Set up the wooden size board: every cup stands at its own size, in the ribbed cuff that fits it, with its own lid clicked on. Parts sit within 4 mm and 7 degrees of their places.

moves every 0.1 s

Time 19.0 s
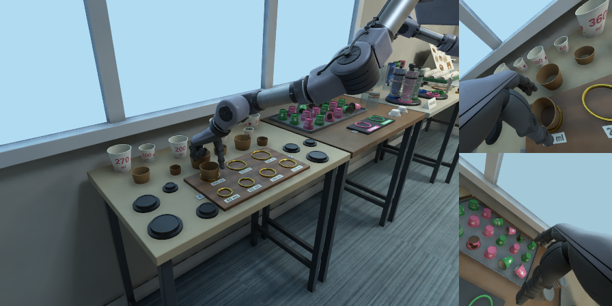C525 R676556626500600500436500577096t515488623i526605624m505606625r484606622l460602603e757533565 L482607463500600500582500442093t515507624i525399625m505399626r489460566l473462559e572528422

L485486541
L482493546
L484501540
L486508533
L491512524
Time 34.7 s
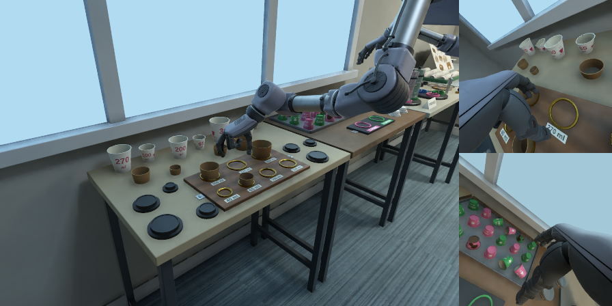C525 R676556626500600500436500577096t515488623i526605624m505606625r484606622l460602603e757533565 L504605476500600500600500506074t515498624i525409626m505409625r489460566l473463559e591542426

L482502549500506500500
L482504549500506501500
L481506548500506501500
L482508546500506500500
L484510542500505500500
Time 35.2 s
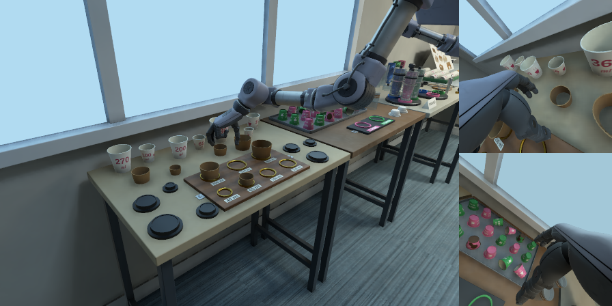C525 R676556626500600500436500577096t515488623i526605624m505606625r484606622l460602603e757533565 L494608502500600500600500495074t515498624i525409626m505409625r489460566l473463559e586548455

L487511534500504501500
L492512521
L496511512500501500500
L499507504
hold
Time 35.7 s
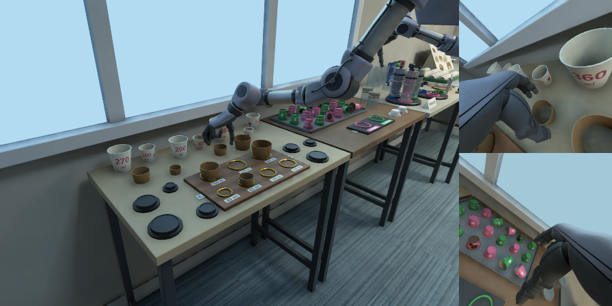C525 R676556626500600500436500577096t515488623i526605624m505606625r484606622l460602603e757533565 L491613513500600500600500491074t515498624i525409626m505409625r489460566l473463559e583547469

hold
hold
hold
hold
L500509500t500498500i500501500m500502500
L500518500t500494500i500504500m500505500
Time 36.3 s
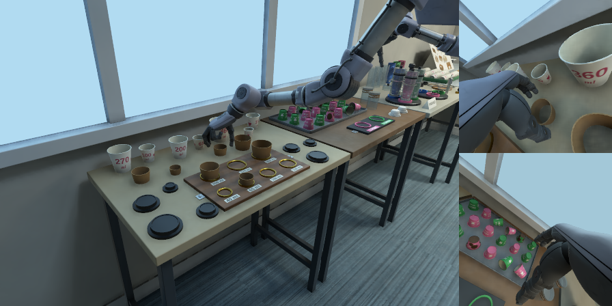C525 R676556626500600500436500577096t515488623i526605624m505606625r484606622l460602603e757533565 L490616513500600500600500491073t515497624i524409626m505409625r489460566l473463559e583547470

L500515501t500491500i499508500m500509500
L500507500t500489500i499510500m500510500
Lt500489500i499511500m500511500
Lt500489500i499511500m500511500
Lt500490500i499511500m500512500
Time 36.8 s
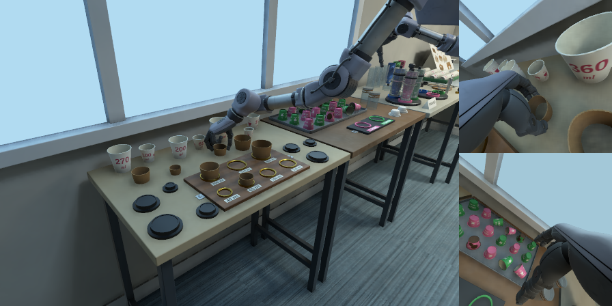C525 R676556626500600500436500577096t515488623i526605624m505606625r484606622l460602603e757533565 L490619513500600500600500491047t515485625i523423626m505423626r489460566l473463559e582546472

Lt501500500i500500499m500500499
Li500498499m500498499r500500499l500500499
Lr500500498
Lt500497499i500501500m500501500l500500498
Lr500500498
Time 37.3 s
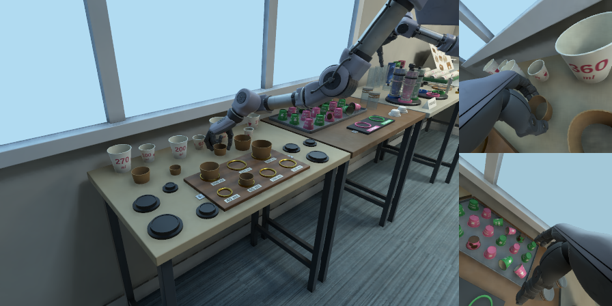C525 R676556626500600500436500577096t515488623i526605624m505606625r484606622l460602603e757533565 L491619513500600500600500491048t515485624i523422625m505422625r489460564l473463558e582546472

hold
Lt500498500
L500499500
L501493499500501500500
L504487495
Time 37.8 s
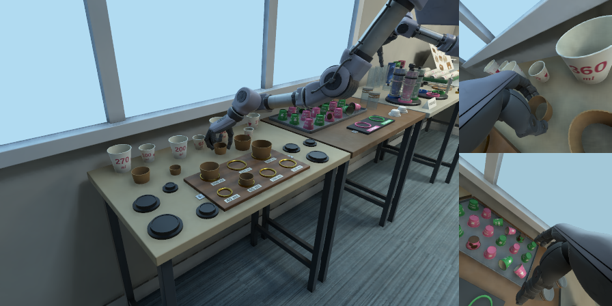C525 R676556626500600500436500577096t515488623i526605624m505606625r484606622l460602603e757533565 L491616513500600500600500490047t515485624i523422625m505423625r489460563l473463557e583546471

L513484486500503500500
L522484476500504500500
L530486468500505500500
L533489465501506500500
L534492464501507500500
